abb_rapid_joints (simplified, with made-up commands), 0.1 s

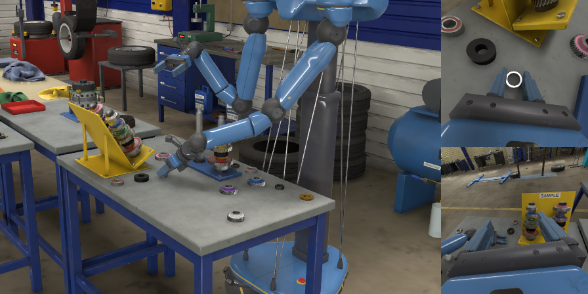R joints 49 3 141 61 -92 148, 460 -357 393, 91 28 -31, 30 -95 0, 94. L joints -29 30 45 44 -43 116, 590 -181 21, 28 -69 -67, -92 -38 0, 34. Torso joints 704. Base. Camera 1770 1694 815, -59 -75 -30, -79 62 1
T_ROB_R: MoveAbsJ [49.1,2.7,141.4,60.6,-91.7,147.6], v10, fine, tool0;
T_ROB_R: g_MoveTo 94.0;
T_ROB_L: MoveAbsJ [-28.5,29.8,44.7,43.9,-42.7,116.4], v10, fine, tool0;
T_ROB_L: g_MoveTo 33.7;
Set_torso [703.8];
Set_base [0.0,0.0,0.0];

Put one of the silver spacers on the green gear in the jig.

T_ROB_R: MoveAbsJ [49.1,2.7,141.5,60.6,-91.7,147.6], v10, fine, tool0;
T_ROB_L: MoveAbsJ [-28.5,28.4,49.3,41.7,-45.1,119.6], v200, fine, tool0;
T_ROB_L: g_MoveTo 0.1;
Set_base [-0.1,0.0,0.0];
